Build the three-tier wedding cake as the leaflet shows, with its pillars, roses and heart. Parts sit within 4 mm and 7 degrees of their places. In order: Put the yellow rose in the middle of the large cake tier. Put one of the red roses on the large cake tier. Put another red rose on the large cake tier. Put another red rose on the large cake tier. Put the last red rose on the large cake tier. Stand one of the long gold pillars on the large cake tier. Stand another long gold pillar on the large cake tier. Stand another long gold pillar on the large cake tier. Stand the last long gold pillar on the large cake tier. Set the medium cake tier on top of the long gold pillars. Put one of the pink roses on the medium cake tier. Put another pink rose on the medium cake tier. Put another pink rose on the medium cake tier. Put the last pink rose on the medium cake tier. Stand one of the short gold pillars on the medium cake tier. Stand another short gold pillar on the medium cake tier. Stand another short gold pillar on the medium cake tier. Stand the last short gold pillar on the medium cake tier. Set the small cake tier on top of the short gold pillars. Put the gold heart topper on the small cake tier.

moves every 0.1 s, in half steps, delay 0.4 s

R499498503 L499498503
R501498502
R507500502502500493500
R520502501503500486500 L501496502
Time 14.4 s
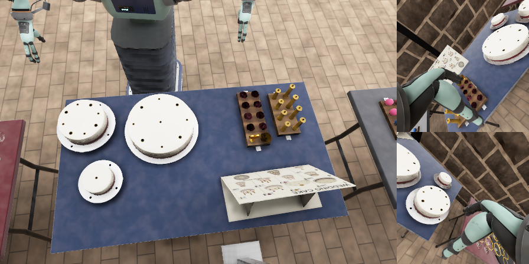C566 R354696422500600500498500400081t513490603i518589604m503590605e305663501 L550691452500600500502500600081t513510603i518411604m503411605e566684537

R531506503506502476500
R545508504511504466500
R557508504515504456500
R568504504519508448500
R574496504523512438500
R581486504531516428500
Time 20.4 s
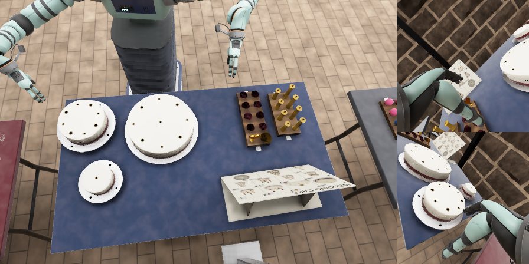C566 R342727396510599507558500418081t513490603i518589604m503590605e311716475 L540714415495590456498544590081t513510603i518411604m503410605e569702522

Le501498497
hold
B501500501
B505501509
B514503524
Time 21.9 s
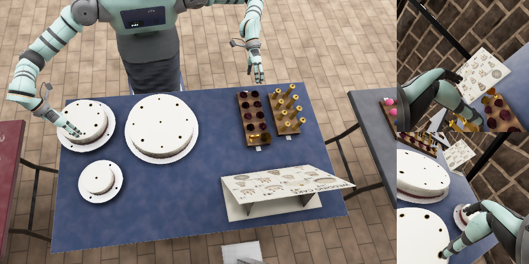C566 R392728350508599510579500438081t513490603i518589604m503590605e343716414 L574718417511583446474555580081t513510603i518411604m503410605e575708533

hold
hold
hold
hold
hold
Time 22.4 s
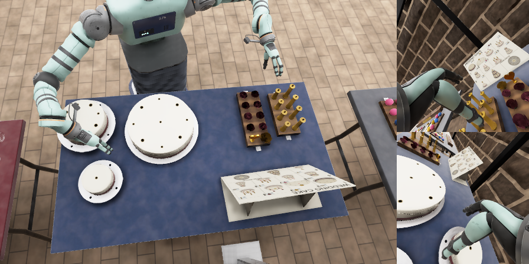C566 R413727339507599511585500447081t513490603i518589604m503590605e354716401 L588718423516583447466555576081t513510603i518411604m503410605e576708538

L501496502
hold
hold
hold
L498512473506494504500t500497501i500503501m500504500
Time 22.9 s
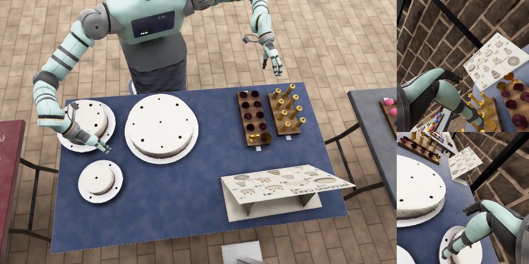C566 R413728339507599511585500447081t513490603i518589604m503590605e354716400 L587718423516583447466555576081t513510603i518411604m503410605e576708537

L498526443511488506500t500495501i500505501m500505500
L497534424514484510500m500505500
L498538417515480511500t500495500i500505500m500505500e535494384
L501540414518478513500t500496501i500502500m500501500e522524374
L498540411519480512500t500487501i500508501m500504500e507546367
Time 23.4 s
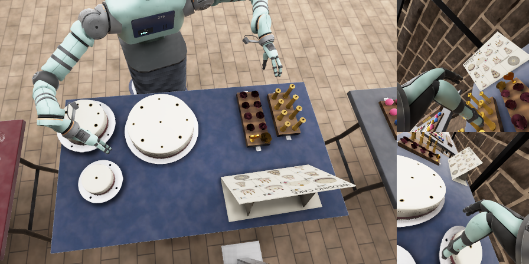C566 R412727339507599511585500447081t513490603i518589604m503590605e354716400 L587720419516585450463552577081t513509604i518413605m503412605e580706529

L497540409519480512500t500497500i500502500m500501500
L497542409520480514500t500491501i500506501m500504500
L498544411520480514500t500505499i500497499m500501500
L500546410522480513500
L503548411522480513500
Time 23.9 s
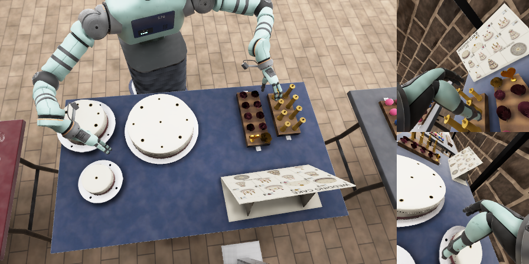C566 R413727339507599511585500447081t513490603i518589604m503590605e354716401 L588732396514594468443534575066t513498605i518421606m504418605e584713496

L505548417522482513500i500499500
L504540432519484510500
L503530452514488508500
L502516476506494504500
hold
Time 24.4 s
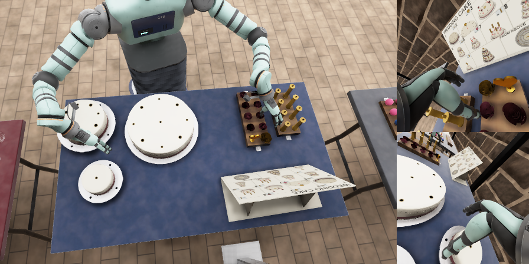C566 R412728339507599511585500447081t513490603i518589604m503590605e354716401 L588746371505599491426510567069t513501605i518419605m504420605e573718462

hold
hold
hold
hold
L499496503
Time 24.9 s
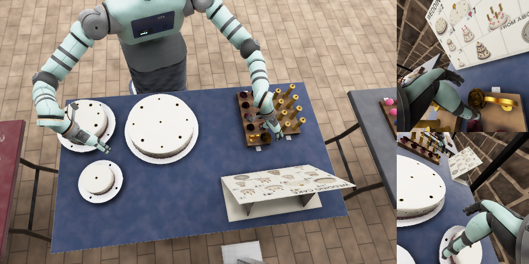C566 R412728339507599511585500447081t513490603i518589604m503590605e354716401 L589752363500600500421500562069t513502604i518420605m504420605e567716452

L500494504
L500494504
hold
hold
L501522502t500495500i500505500m500505500
L501548502
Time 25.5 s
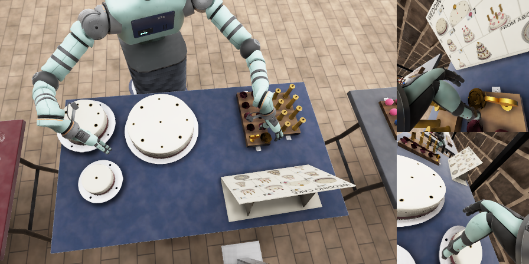C566 R412728339507599511585500447081t513490603i518589604m503590605e354716401 L589752363500600500421500562069t513502604i518420605m504420605e567716452

L499552503t500495500i500505500m500505500
L500540504t500495500i500505500m500505500
L501520504t500495500i500505500m500505500
L499504503t500495500i500505500m500505500
Lt500495500i500505500m500505500
Lt500495500i500505500m500505500
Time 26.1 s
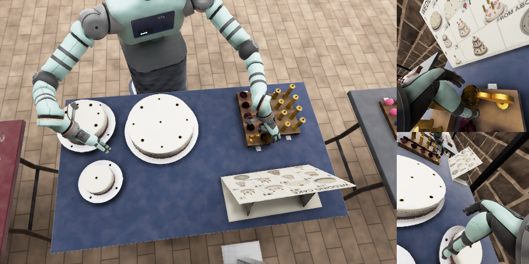C566 R412728339507599511585500447081t513490603i518589604m503590605e354716401 L589761363500600500421500562059t513497604i518425605m504425605e565720453

Lt500499500i500501500m499500500
Lt500495500i500502500m500501500
Lt500491500i500505500m500502500
Lt500489499i500507499m500503499
L501492502m500504499
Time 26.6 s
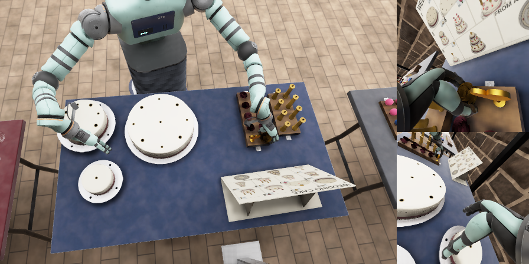C566 R412728339507599511585500447081t513490603i518589604m503590605e354716401 L589763363500600500421500562048t513492604i518431605m504431605e565721453

L501472502t501489499i500508499m500505499
L500448504
L499420503
L493400503e510460488
L466410507500504500500
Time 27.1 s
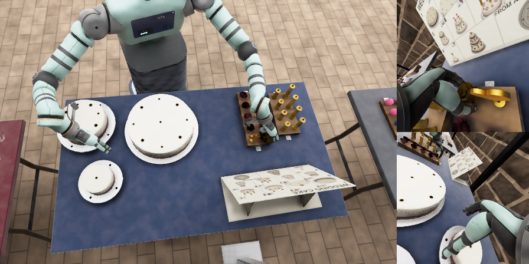C566 R412728339507599511585500447081t513490603i518589604m503590605e354716401 L589762363500600500422500562045t512489604i518432605m503432605e565720453

L438432511500508500500
L413458512501510502500t501489499i499508500m500505500
L396482514503512501500
L390492514503514501500
L389496512501514502500
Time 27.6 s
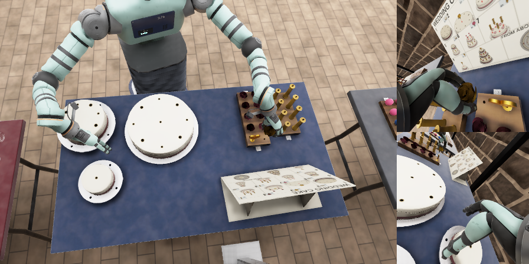C566 R412728339507599511585500447081t513490603i518589604m503590605e354716401 L584741363501600499423501564042t513488605i518433605m503433605e568714452

L389498512500514500500e478514481
L390496514500514500500
L390496514501514502500
L388496515501514502500
L390494514501514502500
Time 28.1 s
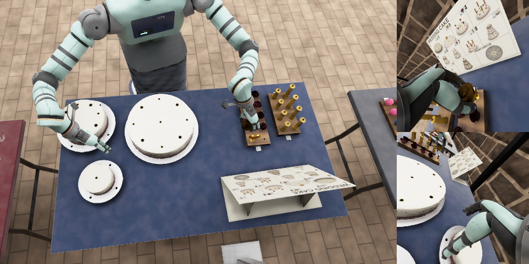C566 R412728339507599511585500447081t513490603i518589604m503590605e354716401 L555737366500600500431501573041t513488605i517435606m503434605e563718449

L392494513501514502500
L392494513501514502500
L392494515501514502500
L392494515501512502500
L392494513500512500500
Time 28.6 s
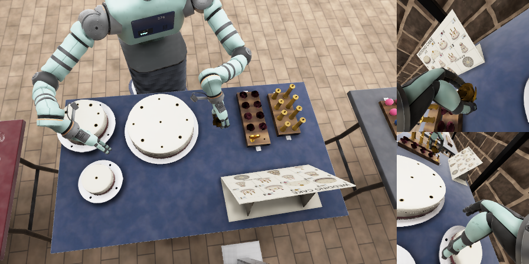C566 R412728339507599511585500447081t513490603i518589604m503590605e354716401 L525736369500600499441501581040t513487605i517435606m503435605e553721442

L392494515500514500500
L392494515501514502500
L392492515501514502500e437480470
L397494516500514500500e447458469
L423510512500510500500e466462479
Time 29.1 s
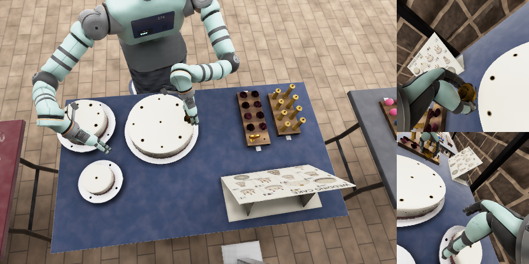C566 R412728339507599511585500447081t513490603i518589604m503590605e354716401 L494736372501600500452501588040t513487605i517435606m503435605e538720432

L454522509501506502500e481480490
L481514505e494494496
L497502503t500490499i500506499m501503499
hold
hold
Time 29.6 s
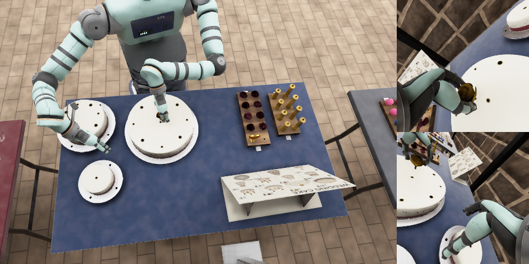C566 R412728339507599511585500447081t513490603i518589604m503590605e354716401 L468737375501600500462500593040t513487605i517435606m503435605e526712426

hold
hold
L503496503
hold
hold
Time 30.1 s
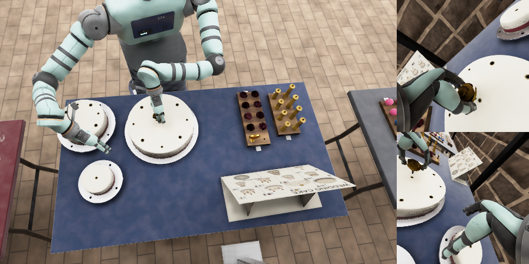C566 R412728339507599511585500447081t513490603i518589604m503590605e354716401 L467739375500600500463500593040t513487605i517435606m504435605e526712425

hold
L501512504e504498500
L501528502e507494502
L501528502e503502503
L500524504
L500524504
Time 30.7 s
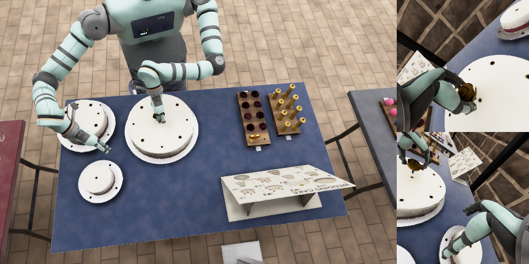C566 R412728339507599511585500447081t513490603i518589604m503590605e354716401 L467740376500600501463500593039t513487605i517435606m504435605e526711425

L501520502
L501510502
L501500504
hold
hold
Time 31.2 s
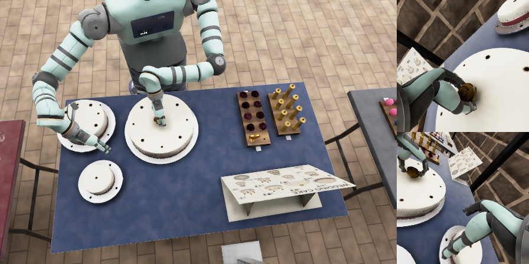C566 R412728339507599511585500447081t513490603i518589604m503590605e354716401 L467748375500600500463500593039t513487605i517435606m504435605e527714427

Lt501492499i500504499m500502499
L501496502t500497500i500502500m500501500
Lt500501500i500499500m500499500
Lt500501500i500499500m500499500
L501496504t500502500i500498500m500498500
Lt500502500i500498500m500498500
Lt500505500i500494500m500495500
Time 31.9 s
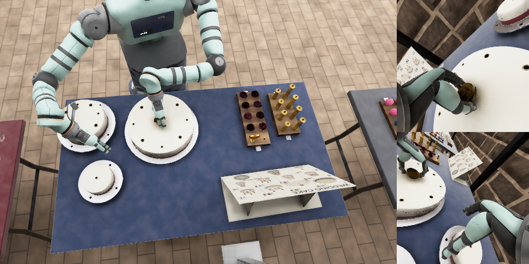C566 R412728339507599511585500447081t513490603i518589604m503590605e354716401 L467749375500600500463500593041t512488605i517434605m504434605e527714427

Lt500505500m500495500
Lt500503500
Li500499500
hold
L501492502
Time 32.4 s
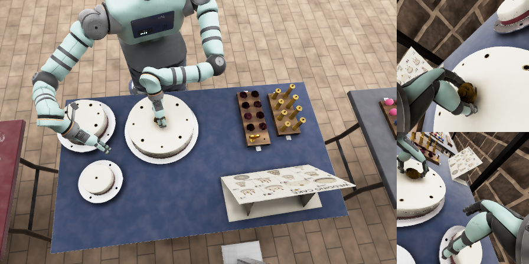C566 R412728339507599511585500447081t513490603i518589604m503590605e354716401 L467748375500600500463500593052t512493605i518428606m504429605e527714427

L501470504
L504448505
L524444512498498501500
L550454524500494500500
L574476532500490500500
L590498539500488500500
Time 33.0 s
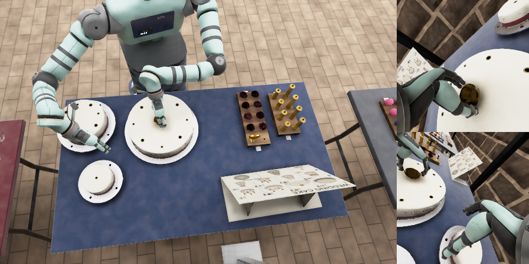C566 R412728339507599511585500447081t513490603i518589604m503590605e354716401 L467743375500600500463500593054t512494605i518427605m504427605e527711426

L595508541502488499500
L597508540502486499500e578506543
L596508543502486499500e577510550
L596510543502488499500e575508557
L595510541502488499500e572508565
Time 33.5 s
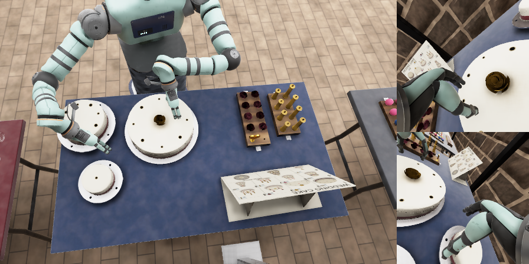C566 R412728339507599511585500447081t513490603i518589604m503590605e354716401 L487738384500600500455500589054t512494605i518427605m504427605e546707431

L597510540500486500500e568508571
L597510542499486498500e563508576
L596510543501488497500e556506579
L595508541502488499500e551502583
L595508541500486500500e546498587
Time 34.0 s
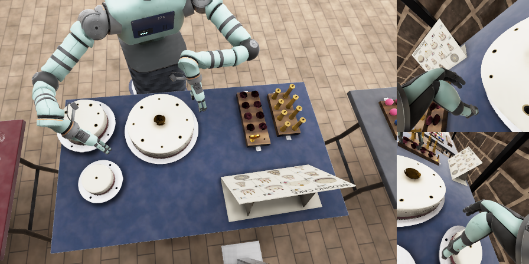C566 R412728339507599511585500447081t513490603i518589604m503590605e354716401 L513741394499600500444500583054t512494605i518427605m504427605e567709448

L595508541499486498500
L594508539501488497500
L592510540502488499500
L592510540500488500500
L595508541500488500500
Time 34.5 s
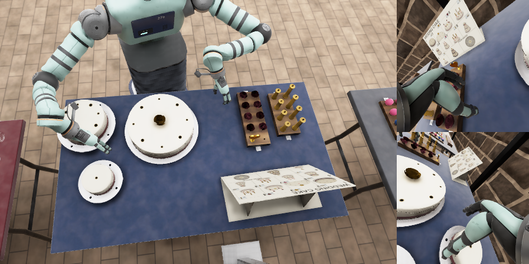C566 R412728339507599511585500447081t513490603i518589604m503590605e354716401 L540744405500600499435500576054t512494605i518427605m504427605e581708473

L595508541500486500500
L592508540499486498500
L590510539499488498500
L569518529500492500500
L541522519500494500500
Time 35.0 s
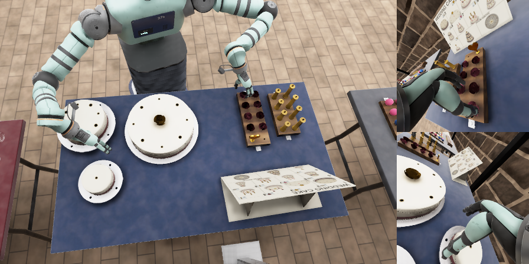C566 R413727339507599511585500447081t513490603i518589604m503590605e354716401 L566748416499600500426500568054t512494605i518427605m504427605e587699497

L519514512
L506504504
hold
hold
L499496503
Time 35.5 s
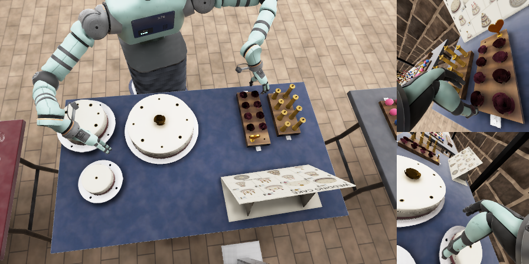C566 R413728339507599511585500447081t513490603i518589604m503590605e354716400 L582753423500600500422500562054t512494605i518427605m504427605e587691507

hold
L498510501t500496500i500504500m500505500
L497534499
L497548499i500504500m500505500
L498546501t500497500i500505500m500505500
L499530503t500496500i500505500m500505500
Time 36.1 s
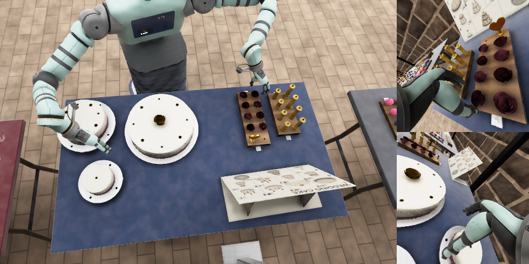C566 R412727339507599511585500447081t513490603i518589604m503590605e354716400 L582754422500600500422500562053t512493605i518428605m504428605e587693507

L499510503i500505500m500505500
Lt500496500i500505500m500505500
Lt500496500i500505500m500505500
Lt500499500i500503500m499500500
Lt500496499m500501499
